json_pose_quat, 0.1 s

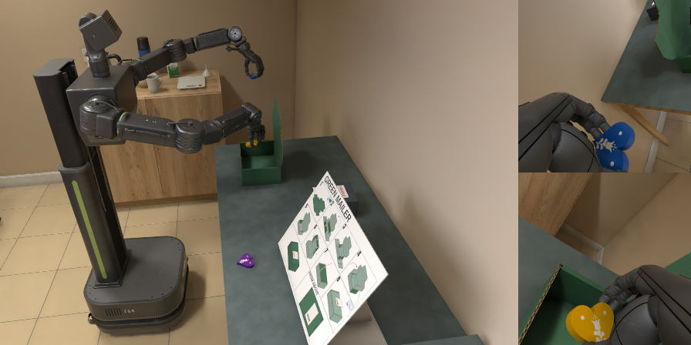R 596 57 867, 0 0 -100, 25 97 0, 42, tips 12 13 104, 18 67 105, 4 68 106, -10 62 103, -23 63 92. L 621 434 1036, 0 0 -100, -85 53 0, 43, tips 13 -11 105, 18 -66 105, 3 -68 105, -11 -60 102, -23 -62 92. Base. Camera 546 -1456 1662, 4 85 -53, 100 -6 -3
{"right": {"position": [0.596, 0.057, 0.867], "rotation": [0.001, -0.124, -0.992, -0.002], "gripper": 0.042, "thumb": [0.012, 0.013, 0.104], "index": [0.018, 0.067, 0.105], "middle": [0.004, 0.068, 0.106], "ring": [-0.010, 0.062, 0.103], "little": [-0.023, 0.063, 0.092]}, "left": {"position": [0.621, 0.434, 1.036], "rotation": [0.001, 0.485, -0.875, 0.000], "gripper": 0.043, "thumb": [0.013, -0.011, 0.105], "index": [0.018, -0.066, 0.105], "middle": [0.003, -0.068, 0.105], "ring": [-0.011, -0.060, 0.102], "little": [-0.023, -0.062, 0.092]}, "base": [0.000, 0.000, 0.000]}

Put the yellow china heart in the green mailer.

{"right": {"position": [0.596, 0.057, 0.814], "gripper": 0.027, "thumb": [0.014, 0.031, 0.101], "index": [0.017, 0.056, 0.104], "middle": [0.005, 0.061, 0.104]}, "left": {"gripper": 0.028, "thumb": [0.015, -0.029, 0.101], "index": [0.017, -0.055, 0.104], "middle": [0.003, -0.061, 0.104]}}
